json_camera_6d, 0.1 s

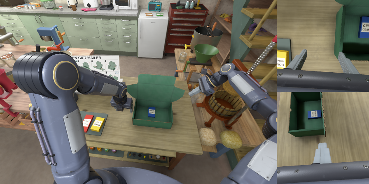R 323 11 749, -58 50 64, 13 -72 68, 0. L -86 109 746, 4 55 84, 98 13 -13, 79. Base. Head 11 47. Camera 741, 0 -69 -73
{"right": {"position": [0.323, 0.011, 0.749], "rotation": [-0.802, -0.481, -0.353, 0.134, -0.721, 0.679], "gripper": 0.000}, "left": {"position": [-0.086, 0.109, 0.746], "rotation": [0.180, -0.827, 0.533, 0.983, 0.130, -0.131], "gripper": 0.079}, "base": [0.000, 0.000, 0.000], "head": [0.200, 0.812]}

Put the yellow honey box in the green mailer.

{"right": {"position": [0.323, 0.011, 0.749], "rotation": [-0.803, -0.481, -0.352, 0.134, -0.721, 0.679], "gripper": 0.000}, "left": {"position": [-0.137, 0.124, 0.739], "rotation": [0.190, -0.825, 0.533, 0.981, 0.138, -0.137], "gripper": 0.079}, "base": [0.000, 0.000, 0.000], "head": [0.200, 0.812]}
